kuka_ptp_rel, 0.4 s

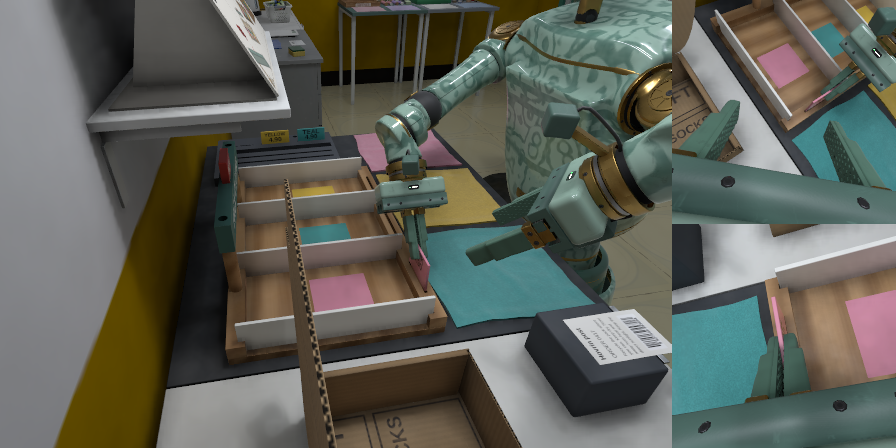R joints 82 -16 -61 60 91 -82 0, 543 243 83, 3 64 -77, 100 -5 -1, 3. L joints 54 80 -13 100 138 -93 -2, 533 405 233, 47 -52 -71, -74 -67 1, 83. Torso joints 189. Base. Camera 800 751 522, -18 -80 -57, -97 23 -1

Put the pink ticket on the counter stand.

R: PTP_REL {A1 -0.39, A2 0.08, A3 -0.12, A4 -0.03, A5 -0.29, A6 0.31, A7 -0.33}
R: GRIP(0.0)
